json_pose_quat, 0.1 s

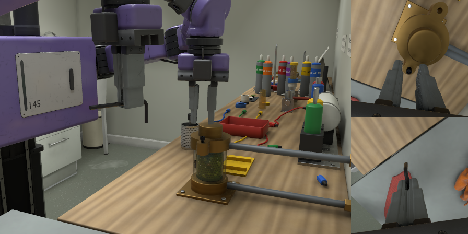R 538 -222 239, 1 2 -100, 96 -29 1, 4. L 545 1 170, -1 1 -100, 93 36 0, 23. Base. Camera 834 -613 323, -48 85 -22, 87 50 0
{"right": {"position": [0.538, -0.222, 0.239], "rotation": [0.005, -0.803, -0.596, -0.012], "gripper": 0.004}, "left": {"position": [0.545, 0.001, 0.170], "rotation": [0.005, -0.564, -0.826, -0.001], "gripper": 0.023}, "base": [0.000, 0.000, 0.000]}

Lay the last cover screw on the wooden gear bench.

{"right": {"gripper": 0.000}, "left": {"position": [0.557, -0.019, 0.144], "rotation": [0.000, -0.564, -0.826, -0.002]}}
